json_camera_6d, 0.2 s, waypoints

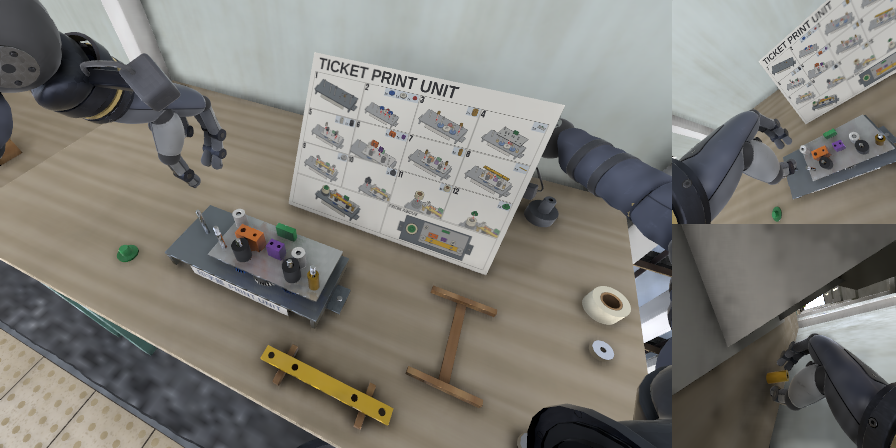R 254 -150 771, -25 6 97, -96 -15 -24, 32, tips 15 23 125, 23 71 126, 6 71 125, -10 40 66, -21 39 59. L -172 -72 418, 0 63 77, -35 73 -59, 23, tips 15 -28 124, 24 -65 125, 6 -66 125, -10 -40 66, -22 -39 59. Base. Head -14 50. Camera 1376, 0 -64 -77
{"right": {"position": [0.254, -0.150, 0.771], "rotation": [-0.131, 0.987, -0.094, -0.958, -0.151, -0.242], "gripper": 0.032, "thumb": [0.015, 0.023, 0.125], "index": [0.023, 0.071, 0.126], "middle": [0.006, 0.071, 0.125], "ring": [-0.010, 0.040, 0.066], "little": [-0.021, 0.039, 0.059]}, "left": {"position": [-0.172, -0.072, 0.418], "rotation": [0.936, 0.271, -0.225, -0.352, 0.725, -0.591], "gripper": 0.023, "thumb": [0.015, -0.028, 0.124], "index": [0.024, -0.065, 0.125], "middle": [0.006, -0.066, 0.125], "ring": [-0.010, -0.040, 0.066], "little": [-0.022, -0.039, 0.059]}, "base": [0.000, 0.000, 0.000], "head": [-0.243, 0.873]}

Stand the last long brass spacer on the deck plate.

{"right": {"position": [0.255, -0.148, 0.773], "rotation": [-0.133, 0.986, -0.100, -0.961, -0.153, -0.230], "gripper": 0.026, "thumb": [0.015, 0.028, 0.125], "index": [0.023, 0.066, 0.126], "middle": [0.006, 0.067, 0.125], "ring": [-0.010, 0.041, 0.066], "little": [-0.021, 0.039, 0.060]}, "left": {"position": [-0.172, -0.072, 0.418], "rotation": [0.935, 0.274, -0.224, -0.353, 0.725, -0.591], "gripper": 0.024, "thumb": [0.014, -0.028, 0.124], "index": [0.024, -0.066, 0.125], "middle": [0.006, -0.066, 0.125], "ring": [-0.010, -0.040, 0.065], "little": [-0.021, -0.039, 0.060]}, "base": [0.000, 0.000, 0.001], "head": [-0.240, 0.873]}
